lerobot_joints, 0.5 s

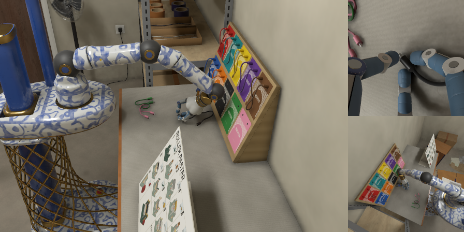R joints 4 76 -9 53 30 92 21, 530 25 16, -53 45 -72, 54 -47 -69, 18, tips 0 -19 146, 15 6 145, -15 6 145. Torso joints 586. Base. Camera 327 -1332 963, 10 81 -57, 99 -13 -1
{"j1.pos": 4.1, "j2.pos": 76.1, "j3.pos": -9.3, "j4.pos": 53.4, "j5.pos": 29.8, "j6.pos": 91.8, "j7.pos": 21.0, "grip.pos": 13, "thumb_x.pos": 0.0, "thumb_y.pos": -18.7, "thumb_z.pos": 146.4, "index_x.pos": 14.9, "index_y.pos": 6.2, "index_z.pos": 145.1, "middle_x.pos": -15.3, "middle_y.pos": 6.3, "middle_z.pos": 145.3, "t1.pos": 586.0, "forward.pos": 0.0, "left.pos": 0.0, "turn_left.pos": 0.0}

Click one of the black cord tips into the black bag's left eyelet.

{"j1.pos": 4.0, "j2.pos": 76.3, "j3.pos": -9.3, "j4.pos": 53.7, "j5.pos": 29.8, "j6.pos": 91.4, "j7.pos": 21.0, "grip.pos": 0, "thumb_x.pos": 0.0, "thumb_y.pos": -13.7, "thumb_z.pos": 146.4, "index_x.pos": -7.1, "index_y.pos": 2.3, "index_z.pos": 139.4, "middle_x.pos": -1.3, "middle_y.pos": 2.4, "middle_z.pos": 142.4, "t1.pos": 585.6, "forward.pos": -0.1, "left.pos": 0.0, "turn_left.pos": 0.0}
